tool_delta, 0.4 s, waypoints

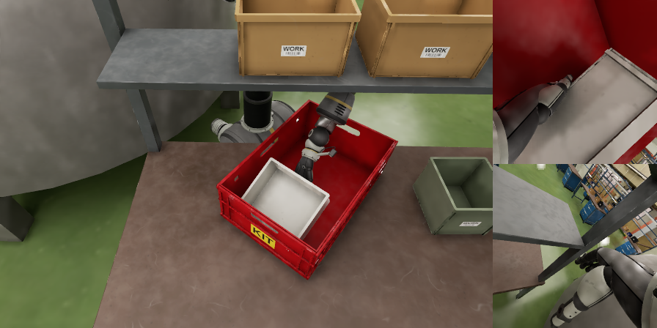R -208 412 1089, 0 100 0, -73 0 -68, 81, tips 13 -10 103, 18 89 104, 3 90 105, -11 90 102, -24 88 86. L 168 892 631, -58 -9 -81, -4 -99 14, 20, tips 46 -87 62, 21 -116 86, 3 -123 92, -13 -113 90, -32 -100 76. Camera 1020, -1 77 64, 100 1 0

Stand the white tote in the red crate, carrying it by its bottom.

R500499500 L500500500499500500490t500500500i498516512m499504503r502511508l502507506
